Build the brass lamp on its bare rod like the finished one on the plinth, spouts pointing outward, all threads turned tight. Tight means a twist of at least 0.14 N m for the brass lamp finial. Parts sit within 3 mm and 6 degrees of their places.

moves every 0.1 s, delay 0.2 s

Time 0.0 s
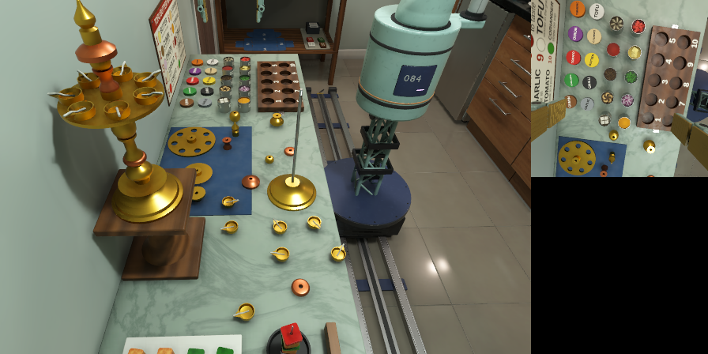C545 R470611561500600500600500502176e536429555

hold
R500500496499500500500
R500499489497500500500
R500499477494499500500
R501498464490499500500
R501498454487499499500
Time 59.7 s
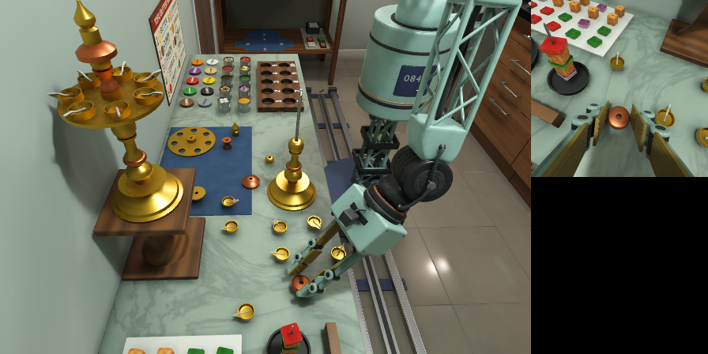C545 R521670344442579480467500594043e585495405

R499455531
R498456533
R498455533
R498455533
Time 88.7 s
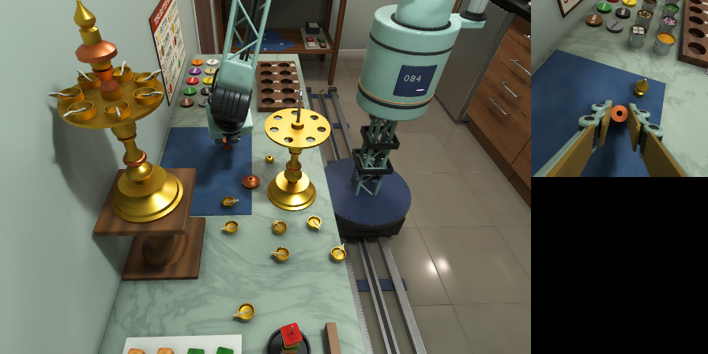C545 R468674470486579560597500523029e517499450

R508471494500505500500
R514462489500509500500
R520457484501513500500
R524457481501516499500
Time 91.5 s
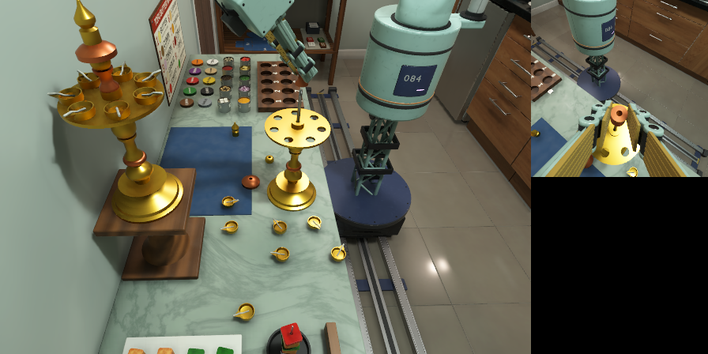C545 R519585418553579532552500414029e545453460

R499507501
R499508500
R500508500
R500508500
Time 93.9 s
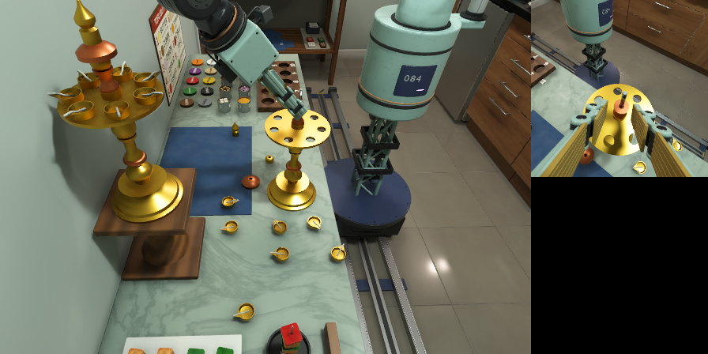C545 R511606417554579528546501411046e535466456

R466513529500504499500
R465520533
R468526534
R474531532500499501500
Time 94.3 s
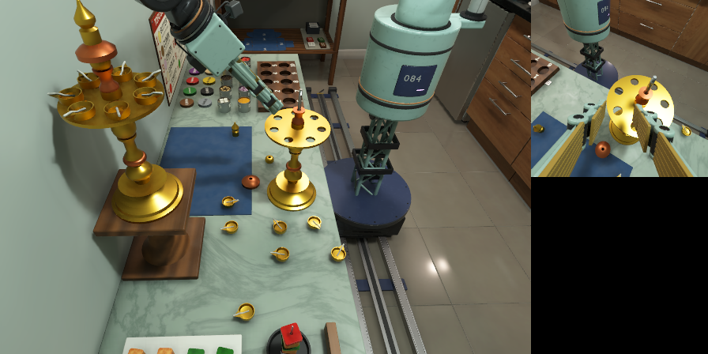C545 R497610429557578524539500408052e524471464

R484538528500498501500
R493543523500497502500
R502548517501496502500
R508551513501495502500
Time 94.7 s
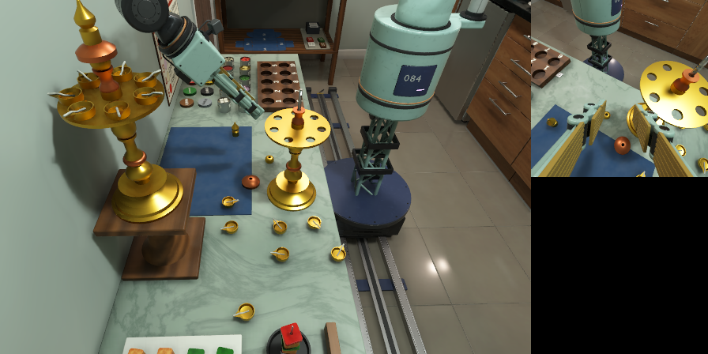C545 R489626441557578524540499408052e514480468

R511553511500495502500
R511552510500494502500
R511550510500494502500
R510546509500495502500
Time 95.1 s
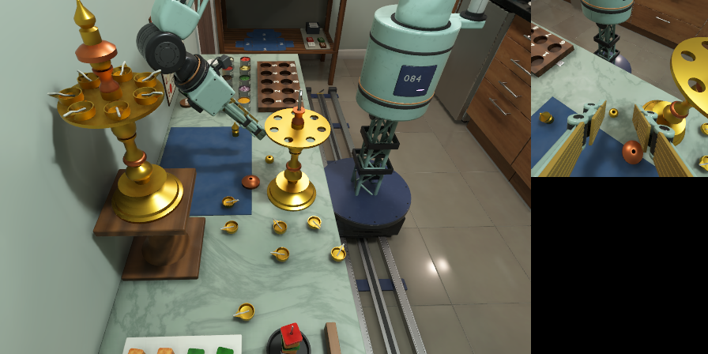C545 R493649446555578529547499412052e510492464

R509534508
R506521505499498501500
R503509503
hold
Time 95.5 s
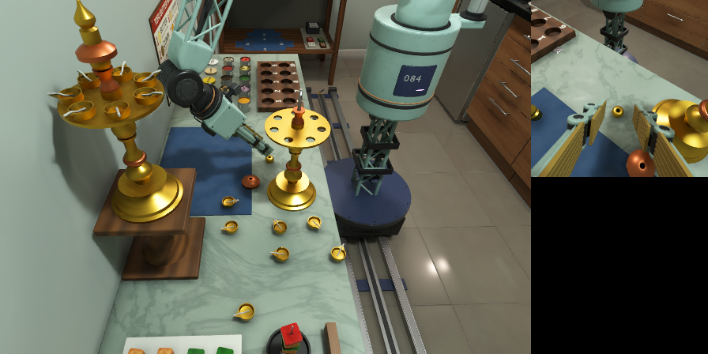C545 R497664450554578532551500414052e507501460

hold
hold
R503506501
R506513503
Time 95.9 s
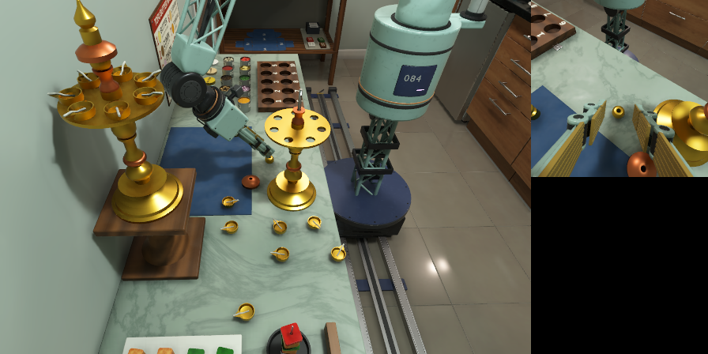C545 R497665450553579532552500414052e508501461

R509522506
R511526507
R510522506
R506514504500500501460
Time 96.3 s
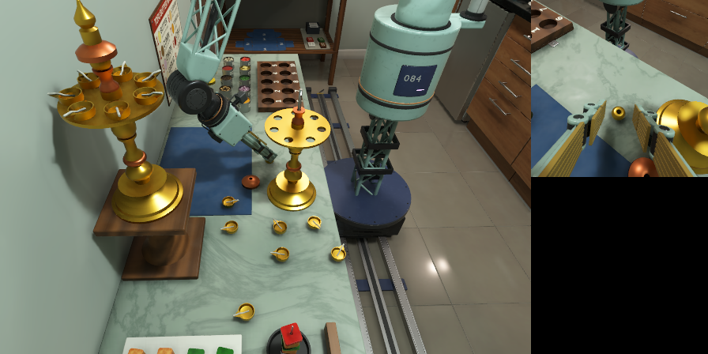C545 R501673452553578532552500414052e506506459

R504508502500500501460
R502504501500500501460
R500501500500500500460
R500500500499500500467
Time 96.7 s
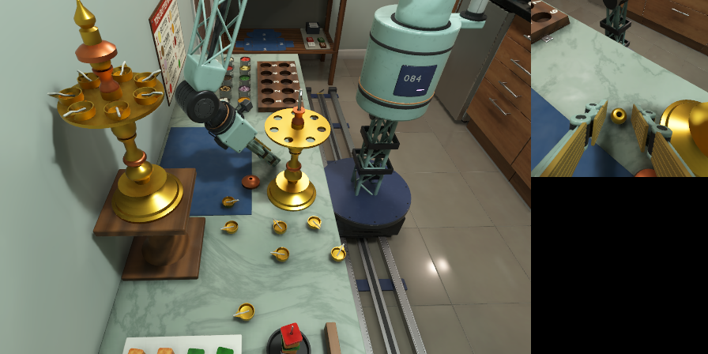C545 R503678453553579532552500414033e506508459

hold
hold
hold
hold
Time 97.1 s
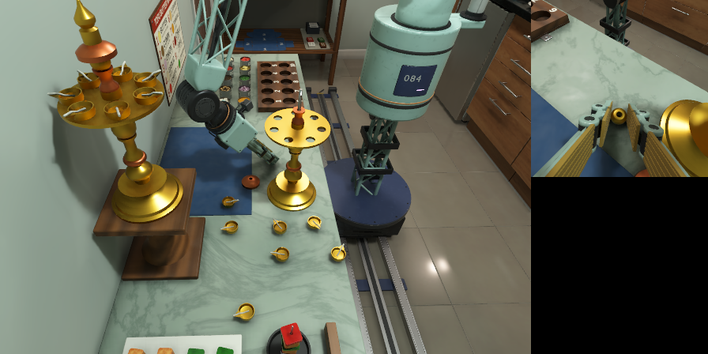C545 R503678453553579531552500414028e506508459

R500492500
R500482500
R499468499500501500500
R497457498501503500500
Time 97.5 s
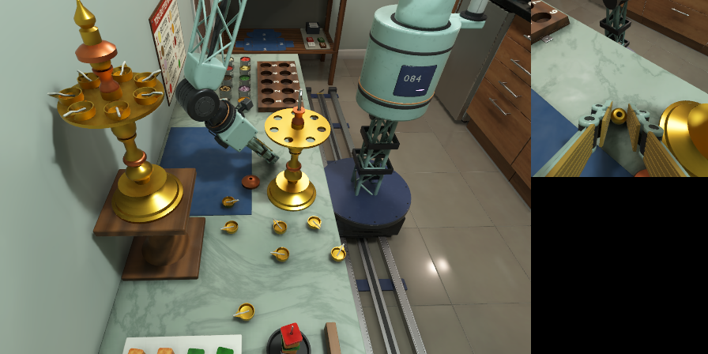C545 R503674453553579531552500414028e507504460

R496449498501504499500
R496447498500505498500
R496446497500505498500
R497446496501505498500
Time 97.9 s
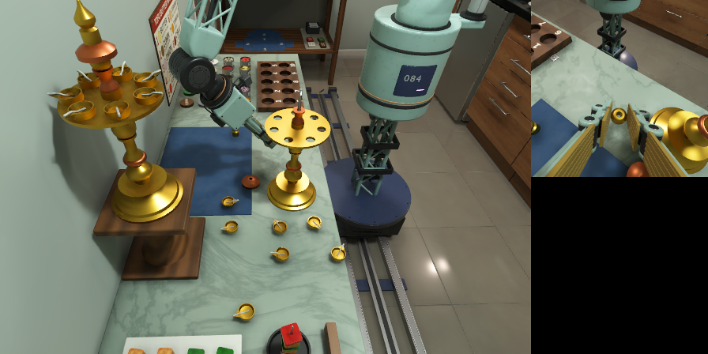C545 R501654452553580528547500412028e512488465

R499446494501505498500
R500447492501505498500
R503448488501505498500
R506450484501505498500
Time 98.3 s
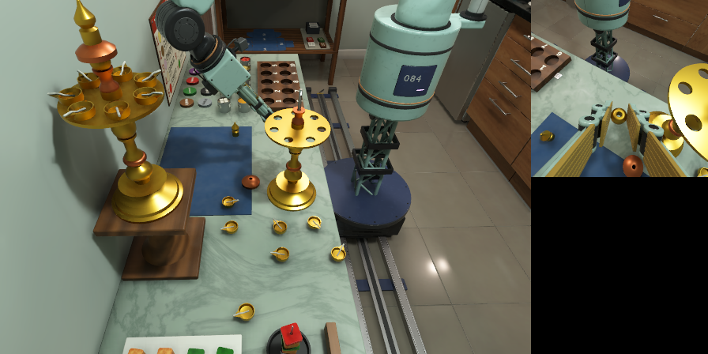C545 R501630450555580524540500408028e518472471

R509452479501505498500
R512454475500505498500
R514455472500504498500
R515456472500505498500
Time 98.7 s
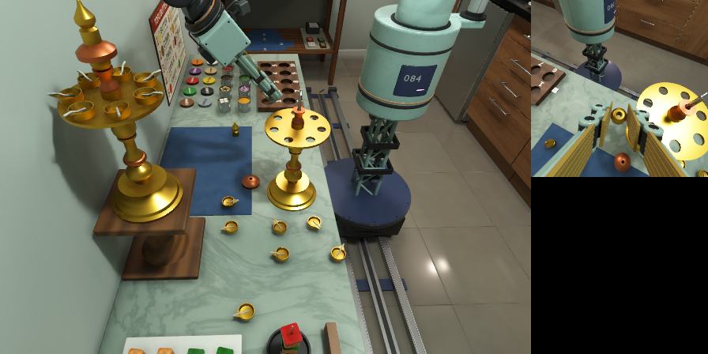C545 R503611443556580521534500406028e525463473

R517460470500505498500
R519465469500505498500
R521475469500504498500
R522485470500504498500
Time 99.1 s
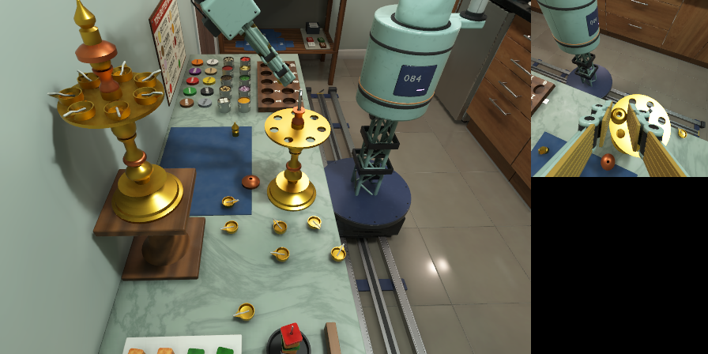C545 R510593431558580517528501404028e535453472

R517496478
R510502487499502498500
R504503495
R501502499
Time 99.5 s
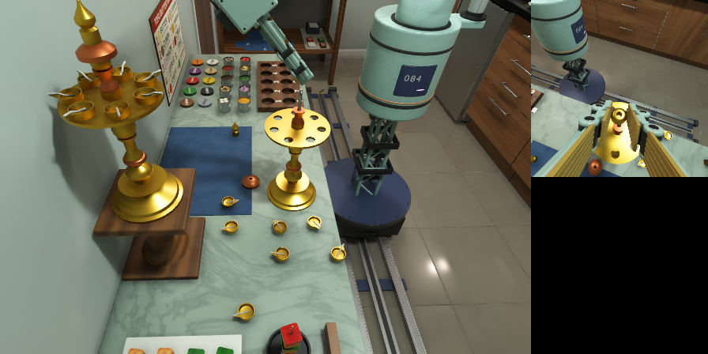C545 R519588419559579515524501403028e541451468

hold
hold
R500504500500500502500
R501507500499500503500
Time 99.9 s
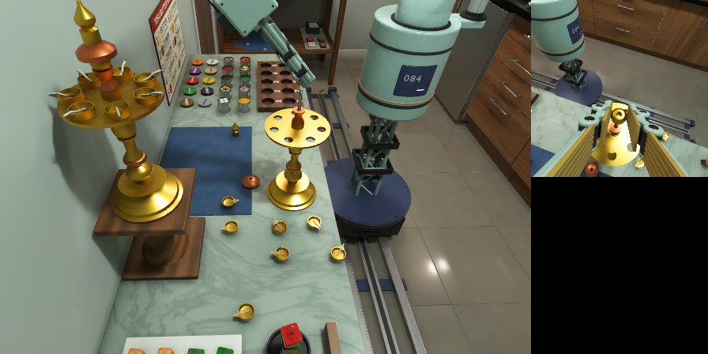C545 R519588419560579514523500403028e541451468

R501508500
R500508500
R500508500
R500509500
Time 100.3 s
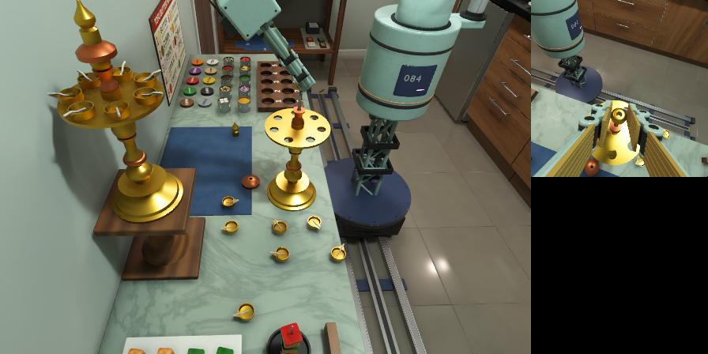C545 R519591419558580513523500403028e541450468

R500514500
R500520500
R500522500
R500521500
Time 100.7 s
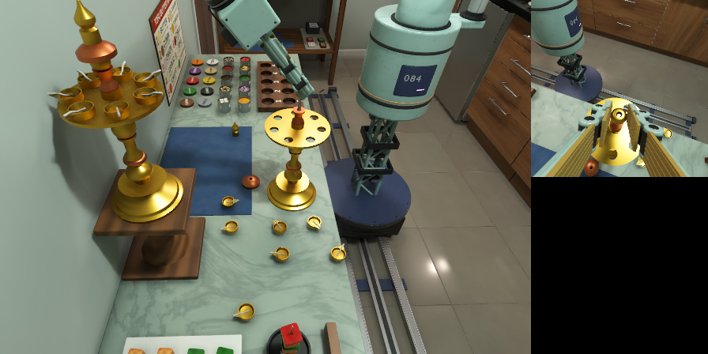C545 R519597419558580513523500403028e540453467

R500516500
R500510500500500501517
hold
R500501500
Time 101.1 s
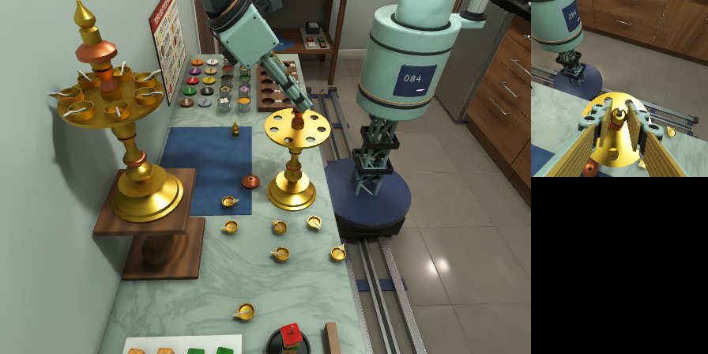C545 R519605419558580514523500403028e536458464

hold
hold
hold
hold
hold
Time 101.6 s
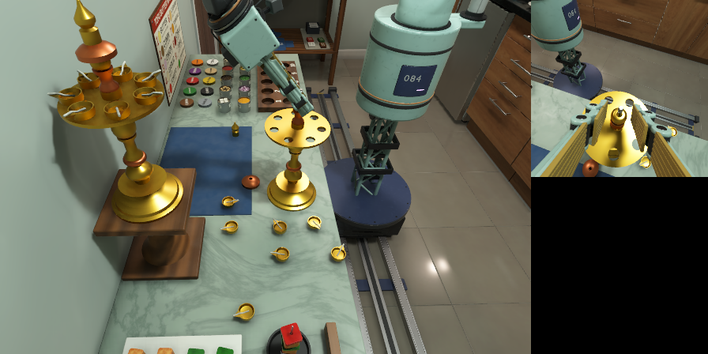C545 R519605419558580514523500403046e537458464

R493497499
R485495498
R477499498499501501500
R471506499499502502532
R463515502499503503500
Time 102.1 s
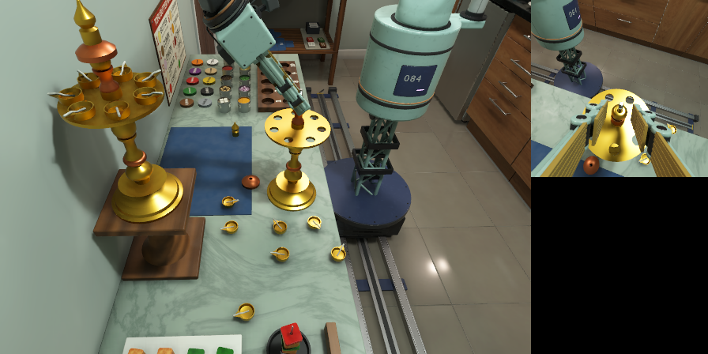C545 R515604418557581513523500403046e534459465

R457523503499503504500
R457528505499503505500
R461530506499503506500
R470535509499503506500
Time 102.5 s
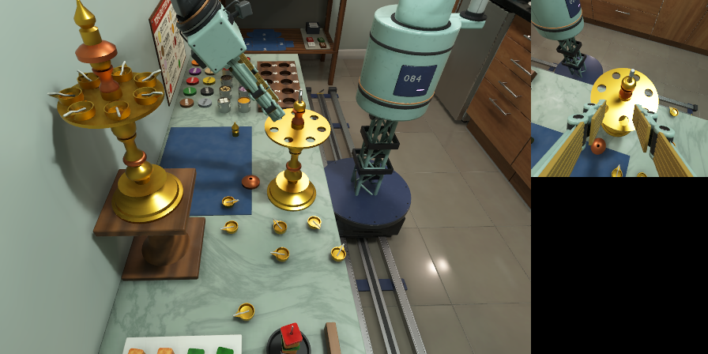C545 R501610419555583511519500402059e527466466

R478541512499502506500
R488547513499500506500
R495550514499499506500
R497552513499499505500
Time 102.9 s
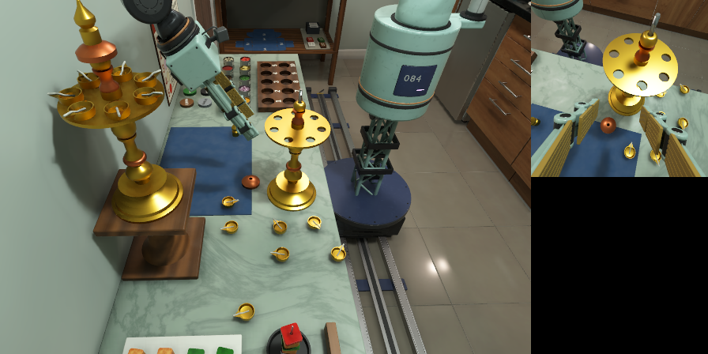C545 R486627424550586508516500401078e517478467

R497552510499498505500
R497550503500496504500
R497545497500495503500
R499535496
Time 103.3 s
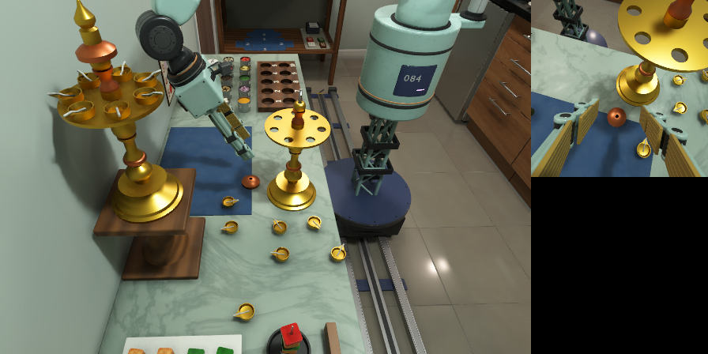C545 R485647428546588508518499402078e512486466

R502522498500499501500
R501509499
hold
hold
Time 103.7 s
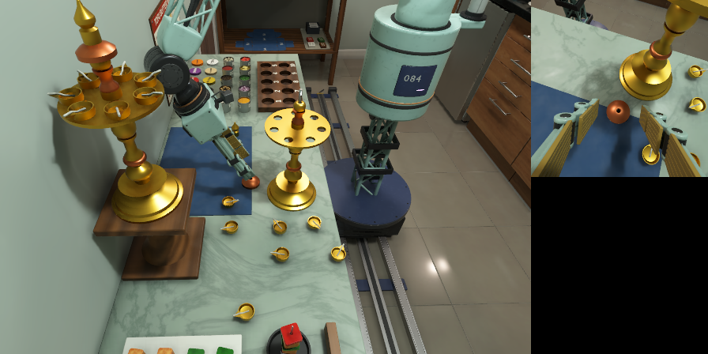C545 R485663427545588511522500403078e509497461

hold
R502506501
R505514502
R508523502
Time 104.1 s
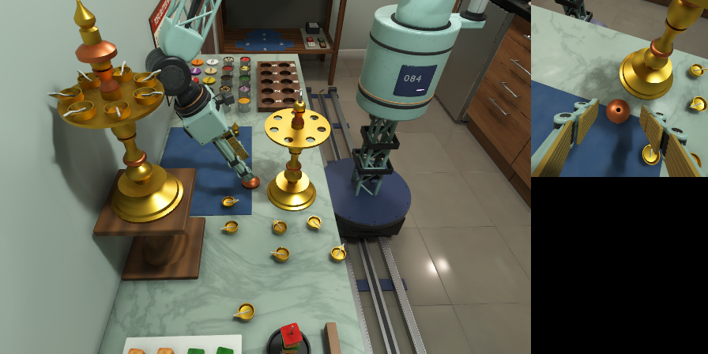C545 R484663427545589510522500403078e509497461

R510527502
R509523502
R506516502500499501460
R503508501499499501460
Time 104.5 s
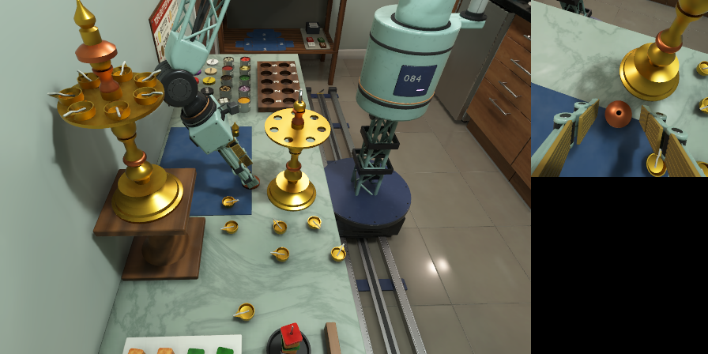C545 R488672428545589510522500403078e508502459

R501504500499500501460
R500501500500500500460
R500500500500500500460
R500500500500500500490
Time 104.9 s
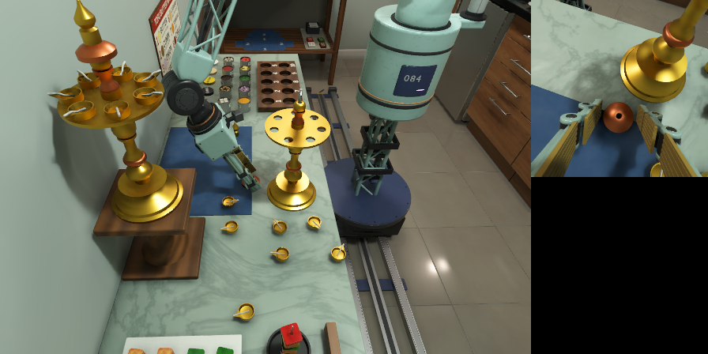C545 R489677428544589510523500403055e507505458

R500500500500500500490
R500500500500500500490
hold
hold
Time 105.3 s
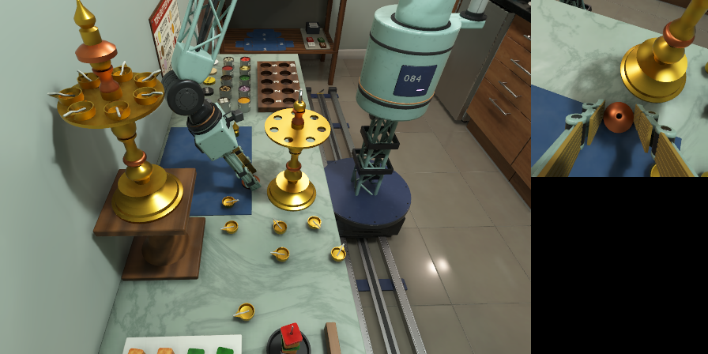C545 R489677428544589510523500403055e507505458

hold
hold
R500492500
R500482500
R499466500
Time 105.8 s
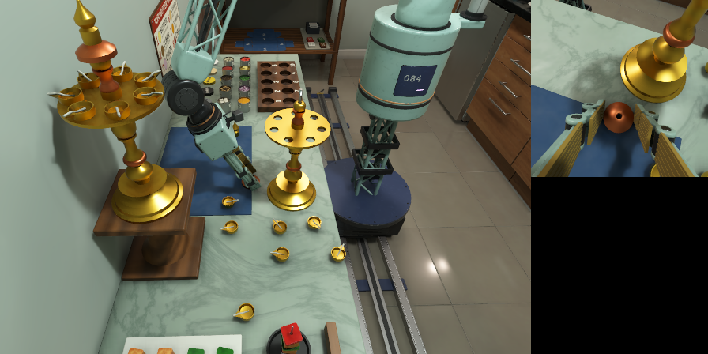C545 R489677429544589510523500403055e507505458

R497454500
R496446499
R496445499501500499500
R496445499
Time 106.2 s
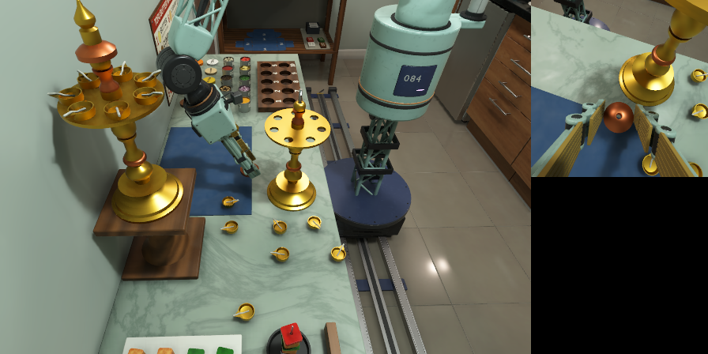C545 R488658428543590509523499403055e512490462

R497445500
R497445500
R497445500
R501445498
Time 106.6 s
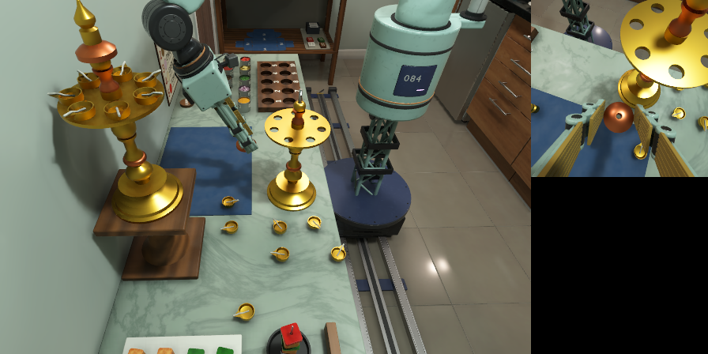C545 R487634428543590510523500403055e519474467

R507447497
R516449495
R523451494
R528453493
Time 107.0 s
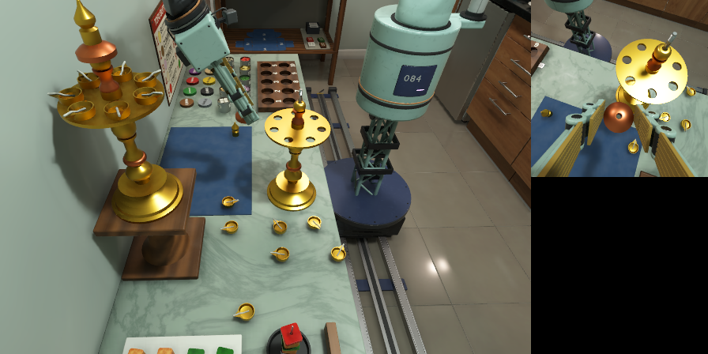C545 R490611427543590510522500403055e528460472

R530455492
R533461491
R536469490
R538481490
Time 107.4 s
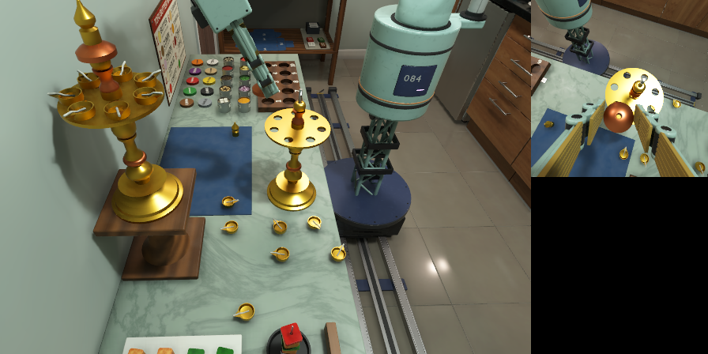C545 R503592424543590510523500403055e542446474

R538491490
R529500493
R517504496
R506504498
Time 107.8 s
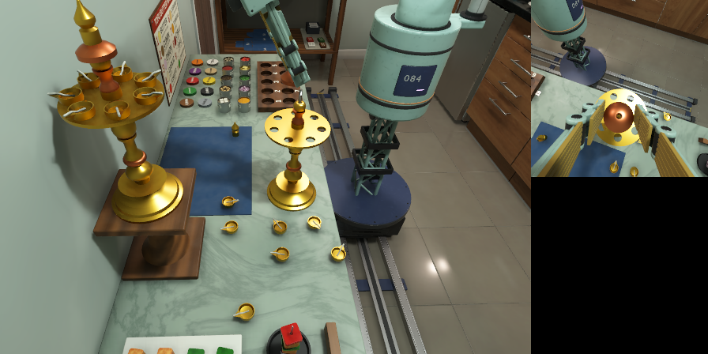C545 R518587420543590511523501403055e552439473

R502502499
hold
hold
R499504500500500501500
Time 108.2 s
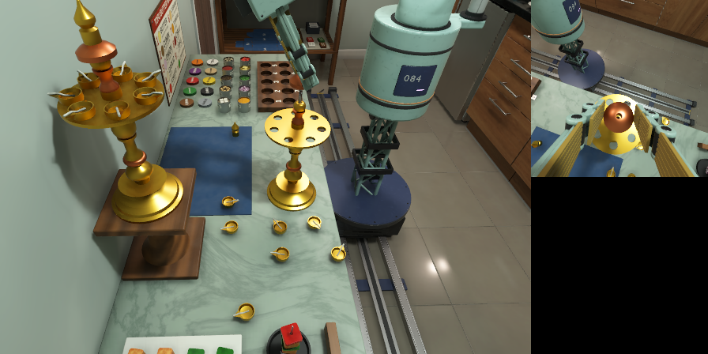C545 R520588419544589510523500403055e552439473

R499507500499500502500
R500509500
R500508500
R500508499
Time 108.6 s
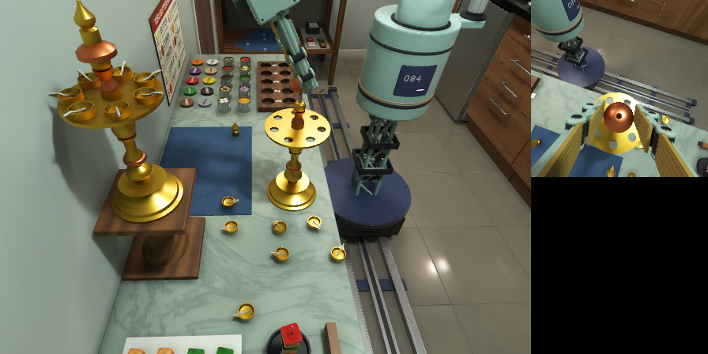C545 R520591419543590510523500403055e552440472

R500509500
R500513500
R499516500
R500514500
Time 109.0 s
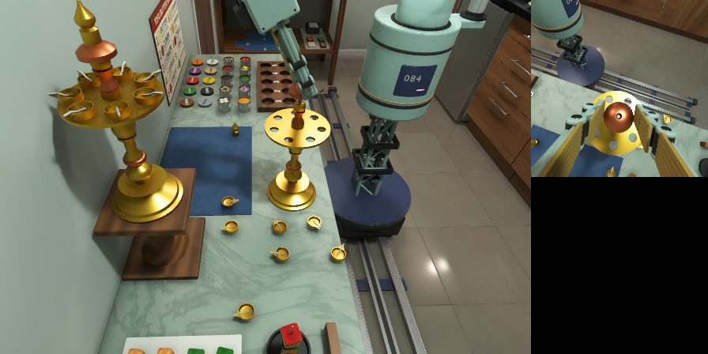C545 R520596419543590510523500403055e550442471

R500510500500500501517
R500505500
R500501500500500500500
hold
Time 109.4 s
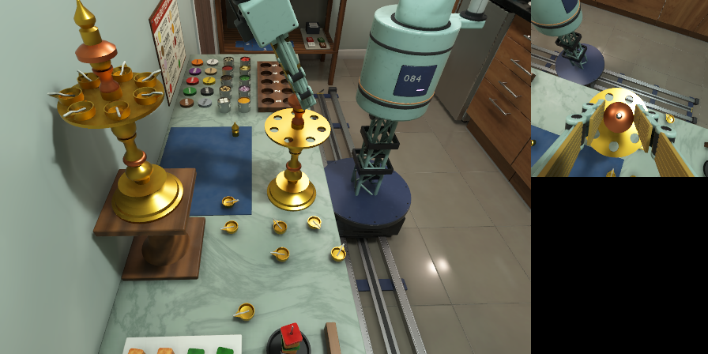C545 R520600419543590510523500403055e548444469

hold
hold
hold
hold
